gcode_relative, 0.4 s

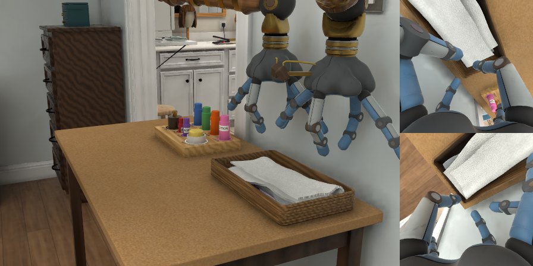R 765 -303 140, 1 0 -100, 97 22 1, 42, tips 0 -31 179, 145 0 157, 0 31 179, -146 0 157. L 750 -101 138, 0 1 -100, -97 -23 0, 50, tips 0 35 179, 146 0 157, 0 -35 179, -146 0 158. Base. Camera 162 -975 408, 40 88 -27, 91 -41 0

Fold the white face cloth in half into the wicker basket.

T1 G91 G1 X-9.1 Y-0.1 Z17.8 A0.0 B0.0 C0.0 S42.4
T2 G91 G1 X-9.1 Y0.1 Z18.1 A0.0 B0.0 C0.0 S50.8
